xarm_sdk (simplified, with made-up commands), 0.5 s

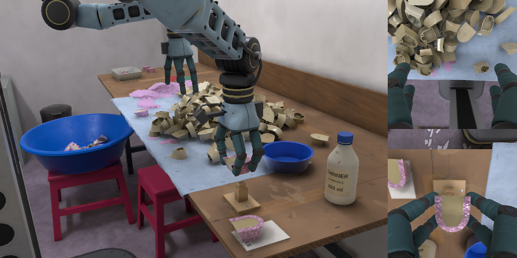R 376 -294 93, 0 1 -100, 1 100 1, 35, tips 19 -25 130, 19 26 131, -19 24 130, -19 -24 130. L 401 90 176, 0 0 -100, 0 -100 0, 112, tips 19 66 131, 19 -66 131, -19 -66 131, -19 66 131. Base. Camera 39 -913 430, 34 87 -35, 92 -38 -5
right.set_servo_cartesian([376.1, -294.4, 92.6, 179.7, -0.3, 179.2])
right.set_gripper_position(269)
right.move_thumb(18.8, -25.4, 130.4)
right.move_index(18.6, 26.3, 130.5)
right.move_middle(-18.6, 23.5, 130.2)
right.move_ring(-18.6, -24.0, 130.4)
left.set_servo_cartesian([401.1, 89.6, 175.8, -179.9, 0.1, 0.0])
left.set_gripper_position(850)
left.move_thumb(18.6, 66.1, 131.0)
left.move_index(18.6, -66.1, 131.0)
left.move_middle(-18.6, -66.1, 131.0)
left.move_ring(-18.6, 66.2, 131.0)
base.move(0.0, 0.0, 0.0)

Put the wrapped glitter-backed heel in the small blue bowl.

right.set_servo_cartesian([392.8, -203.6, 90.0, 179.6, -0.4, 179.2])
right.set_gripper_position(155)
right.move_thumb(18.8, -13.6, 127.5)
right.move_index(18.6, 7.4, 124.6)
right.move_middle(-18.6, 8.7, 125.3)
right.move_ring(-18.6, -8.4, 125.4)
left.set_servo_cartesian([401.3, 90.2, 175.7, -179.9, 0.1, 0.0])
